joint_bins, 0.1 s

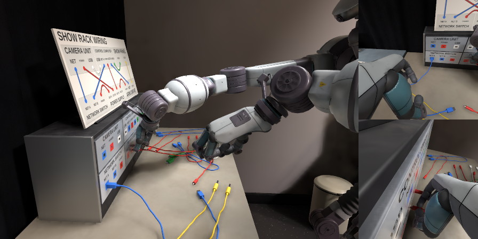R joints 110 2 -91 50 53 -97 151, 953 24 882, 36 10 -93, -8 -99 -14, 0, tips 24 45 133, 27 68 136, 9 56 79. L joints 104 86 -79 128 56 -53 88, 653 351 1010, 20 -43 -88, -91 -42 0, 22, tips 24 -29 133, 25 -87 135, 9 -54 93. Torso joints 422. Base. Camera 698 960 1275, 8 -96 -26, -100 -8 -1

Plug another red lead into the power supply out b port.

128 127 128 125 128 129 127 0 128 128 128 128 128 128 128 128 128 128 128 128 128 128 128 128 47 128 128 128 128 128 128 128 128 128 128 128 128 128
